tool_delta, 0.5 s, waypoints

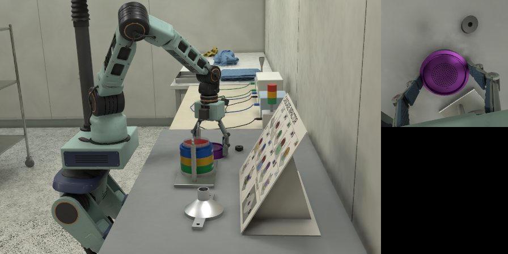R 54 562 1623, 0 100 -1, 85 -1 -52, 106. Base. Camera 1442, -1 28 96, 100 4 0

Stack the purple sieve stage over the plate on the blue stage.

R500502468500500500492
